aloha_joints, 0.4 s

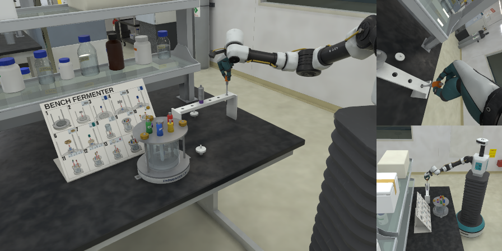R joints 13 58 89 18 -97 57, 377 -653 219, -21 -8 -97, 34 -94 0, 5, tips 15 31 124, 16 59 125, 6 44 67, -10 40 59, -21 40 53. Torso joints 448. Base. Camera 649 739 710, -5 -88 -46, -100 8 -4
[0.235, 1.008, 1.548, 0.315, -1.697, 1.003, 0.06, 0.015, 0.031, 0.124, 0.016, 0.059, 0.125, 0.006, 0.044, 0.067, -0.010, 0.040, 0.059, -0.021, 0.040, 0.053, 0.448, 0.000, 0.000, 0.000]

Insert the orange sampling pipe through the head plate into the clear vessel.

[0.373, 1.050, 1.613, 0.368, -1.815, 0.883, 0.00, 0.018, 0.059, 0.112, 0.021, 0.033, 0.112, 0.006, 0.044, 0.064, -0.011, 0.042, 0.057, -0.021, 0.041, 0.051, 0.448, 0.000, 0.000, 0.000]
